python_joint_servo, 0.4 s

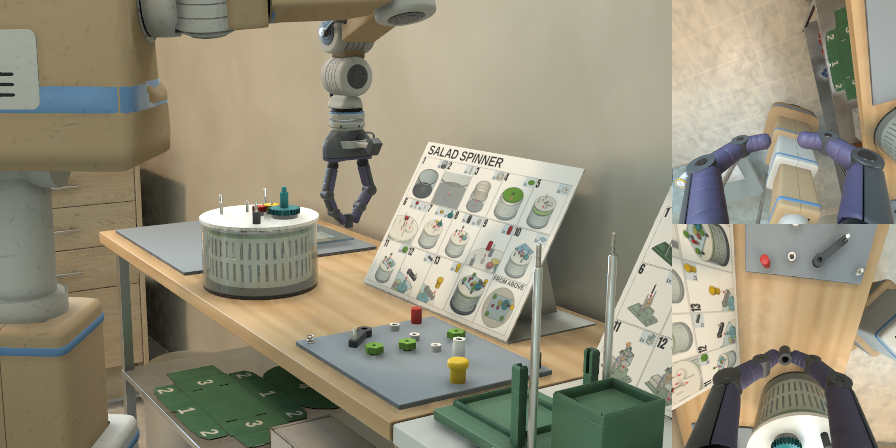R joints 102 69 -119 108 -73 -2 0, 312 -454 172, -1 -1 -100, -61 79 0, 9, tips 0 -12 146, 0 14 147. L joints 106 6 -120 62 -72 27 -105, 481 176 252, -1 2 -100, 32 -95 -2, 26, tips 0 22 130, 0 -21 130. Torso joints 637. Base. Camera -1320 -586 500, 97 9 -21, 9 -100 -1
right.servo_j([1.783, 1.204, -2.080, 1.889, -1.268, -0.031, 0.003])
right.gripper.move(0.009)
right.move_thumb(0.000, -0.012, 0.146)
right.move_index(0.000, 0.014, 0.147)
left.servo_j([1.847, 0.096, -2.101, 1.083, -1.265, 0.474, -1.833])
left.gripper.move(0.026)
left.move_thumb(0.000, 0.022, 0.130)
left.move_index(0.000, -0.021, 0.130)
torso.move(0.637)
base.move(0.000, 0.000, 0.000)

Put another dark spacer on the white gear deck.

right.servo_j([1.793, 0.812, -2.012, 1.725, -1.287, 0.107, -0.083])
right.gripper.move(0.000)
right.move_thumb(0.000, -0.006, 0.144)
right.move_index(0.000, 0.003, 0.143)
left.servo_j([1.849, 0.097, -2.099, 1.087, -1.266, 0.474, -1.830])
left.gripper.move(0.027)
